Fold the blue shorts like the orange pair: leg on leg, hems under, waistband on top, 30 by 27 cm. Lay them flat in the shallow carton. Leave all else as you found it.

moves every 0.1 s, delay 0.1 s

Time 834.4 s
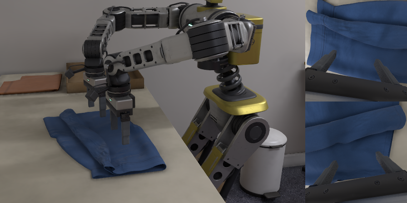C520 R449614540500600500451500587101e459543609 L473614489500600500462500592100e528535449

hold
hold
R499501500 L500501500
R499503500 L500503500
R500506500 L499507500
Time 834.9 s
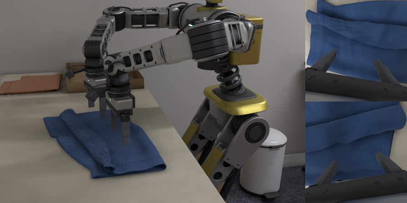C520 R449615540500600500451500587101e459543610 L473614489500600500462500593100e528536449

R500509499 L499510500
R499512499 L498512499
R498514499 L497513499
R497513498 L496513498
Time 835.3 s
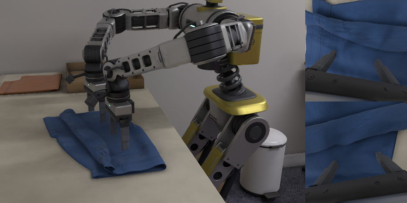C520 R449619539500600500451500587101e459546609 L472619489500600500462500593100e527537449

R496512498 L495511498
R495508497 L495508498
R494504497 L494504497
R493501496 L492501497500499500500
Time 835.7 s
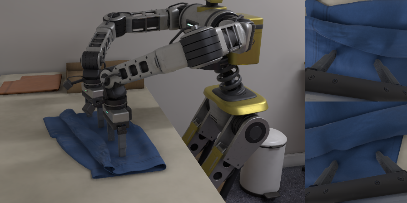C520 R447623538500600500451500587101e460549607 L470623488500600500462500593100e525540450

R491500494 L491501496
R488500493 L490500495500499500500
R486500493 L488500494
R485500492 L487500494500499500500
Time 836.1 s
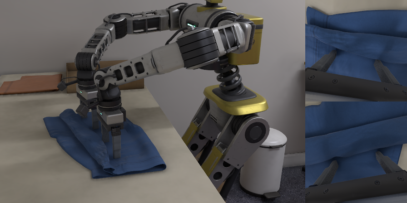C520 R442624536500600500451500587101e461550604 L466623486500600500461500592100e523540451

R484500491 L487500493500498500500
R485500491 L486500493
R486500492 L487500494500499501500
R486500492500500501500 L488500494
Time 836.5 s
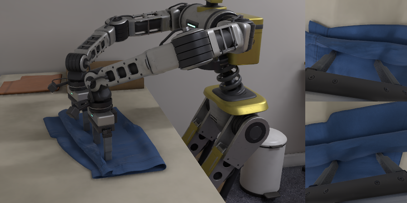C520 R435624532500600500451500587101e463551597 L460623483500600500459500591100e520541453

R487499492499500502500 L488499494500499500500e493497505
R487499492498500503500 L487499494500498500500
R486499492497501505500 L487498493
R486498492497501506500 L489499494500499500500
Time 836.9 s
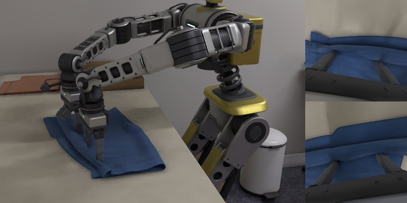C520 R429623529497600498451500587101e466553591 L454623481500600500457500590100e517541455

R487498493497501506500 L490499494
R490498495497500505500 L491499495500499500500
R492499496497500504500 L492499496
R494499497498501503500 L495499498
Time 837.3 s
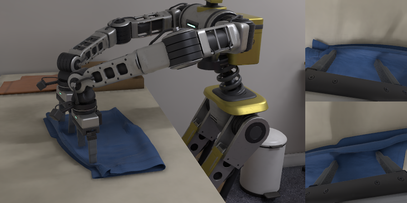C520 R425623526490599494452500587101e466552590 L450623478500600500456500590100e514542457

R497499498 L497499499
R499500499500500501500
hold
R500500500
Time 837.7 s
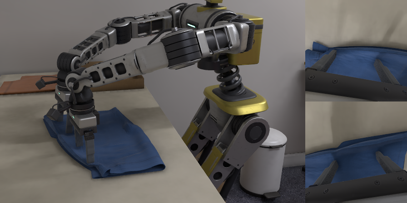C520 R423622525486599492452500588101e466552590 L449622478500600500456500590100e513542458

hold
R500500500500500500470 L500500499500500500460
R500499500 L500499499500500500460
R500498500 L501497499500500500460
R500496500 L503494499500501500460
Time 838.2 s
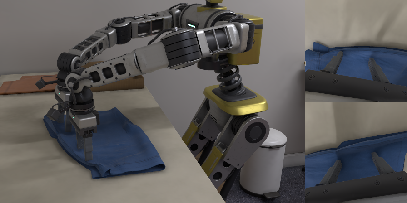C520 R423622525486599492452500588071e466552590 L449622477500600500456500590060e513542457

R500494500 L504491498
R500492499499501501500 L505488497500502500500
R501490499 L507487496500502500500
R501489499499502501500 L509487495500503500500
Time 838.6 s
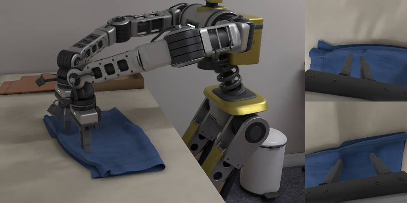C520 R423620525485599492453500588071e466551591 L450618477500600500457500590020e516540456

R500489498499502502500 L511489494500503500500
R500491497499502502500 L512493494500503500500
R501494497499503502500 L513496493500503500500
R502496496499503502500 L516499491500503500500
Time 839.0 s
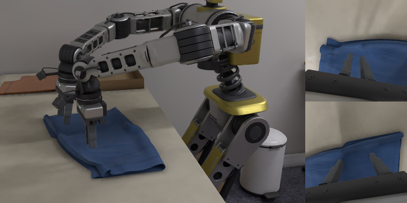C520 R423615524483598491455500589071e465548592 L455614474499600500461500592020e521538452

R502497495499503503500 L519501489500503500500
R503498493499503503500 L522501488500503499500e519496491
R504499492499503503500 L523500488500503499500
R504499490498504504500 L523500488500503500500
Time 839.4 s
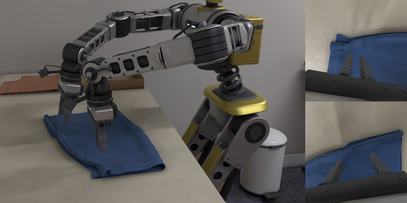C520 R424614522479597490459500591071e465546592 L462614470499600500465500594020e529537448

R505499489498504504500 L522501487500503500500
R507499488499504504500 L520501489500503500500
R507499487499505505500 L517501491
R506499488498505504500 L512502493500501500500
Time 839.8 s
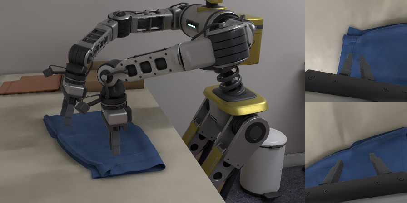C520 R426613517472595490465500594071e466546589 L473614464500600500470500595020e539538444

R505499489498504504500 L508505495500502500500
R504499492499503503500 L506510497
R504500493499502502500 L504515498500501499500
R502500495 L503517498
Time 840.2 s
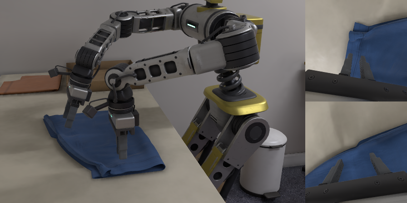C520 R429613512466593490471500596071e468545585 L477616462499600500472500596020e543539443

R502500497500501501500 L502515499
L500510498
L498504498
L494501498
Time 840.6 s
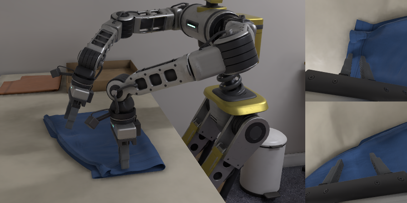C520 R430613511464593490473500596071e469545584 L478622461500600500473500596020e542541443

L490500497
L487500497
L486500497
L485500496
